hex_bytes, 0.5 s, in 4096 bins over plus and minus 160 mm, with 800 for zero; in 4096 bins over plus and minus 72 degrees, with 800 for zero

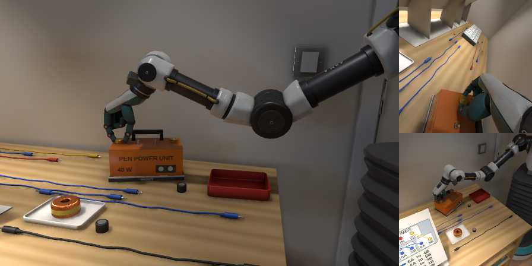R -214 212 800, 1 100 1, -97 1 24, 8, tips 16 31 124, 16 66 125, 6 43 67, -10 40 60, -21 39 54. Base. Camera 1138, 1 23 97, 100 -3 0

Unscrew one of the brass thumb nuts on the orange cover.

7F68077FA7FF8013B9FFF8008008008008008008018007E180280E7E27F880E7E2800800800
